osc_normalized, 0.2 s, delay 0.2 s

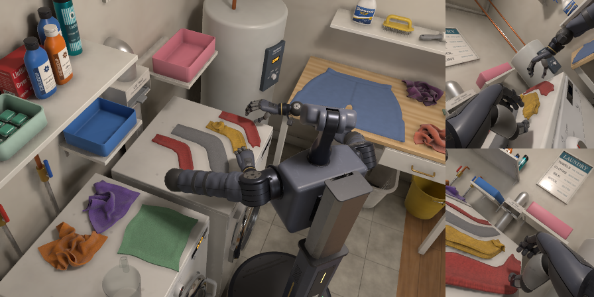R 642 -70 913, 34 59 -74, 36 64 68, 47, tips 15 16 124, 21 77 125, 4 78 125, -13 78 122, -28 80 109. L 409 74 895, 65 -16 -74, -72 18 -67, 29, tips 15 -25 124, 21 -68 126, 4 -70 125, -12 -70 122, -28 -72 110. Base. Camera -680 726 2224, 63 -31 -71, -39 -92 6

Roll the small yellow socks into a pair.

[-0.094, 0.069, 0.002, -0.101, 0.020, 0.032, -0.12, -0.001, -0.017, 0.000, 0.000, 0.009, 0.000, 0.000, 0.012, 0.000, 0.000, 0.012, 0.000, 0.000, 0.009, 0.000, -0.020, 0.009, -0.022, 0.000, 0.000, 0.000, 0.51, 0.001, -0.011, 0.000, 0.000, 0.008, 0.000, 0.000, 0.006, 0.000, 0.000, 0.010, 0.000, 0.000, 0.009, 0.000, 0.000, 0.000, 0.000]
